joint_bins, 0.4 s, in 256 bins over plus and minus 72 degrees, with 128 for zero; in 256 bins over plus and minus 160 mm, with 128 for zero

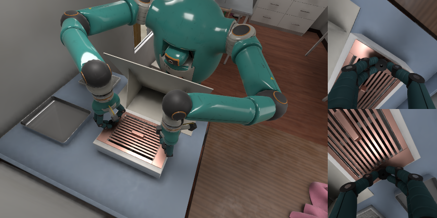R joints 110 45 -71 82 -89 92 -92, 565 -81 96, -1 -1 -100, 89 -45 0, 17, tips 0 -17 145, 12 16 146, -12 18 146. L joints 97 52 -57 91 -96 99 92, 553 144 94, 0 0 -100, 83 56 0, 17, tips 0 17 145, 12 -17 147, -12 -17 146. Torso joints 391. Base. Camera 784 192 606, -58 -20 -79, -44 89 10

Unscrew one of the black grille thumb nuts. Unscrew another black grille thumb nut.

127 128 129 128 128 129 46 4 128 128 128 128 128 128 128 128 128 126 128 132 129 127 130 210 5 128 128 128 128 128 128 128 128 128 128 128 128 128
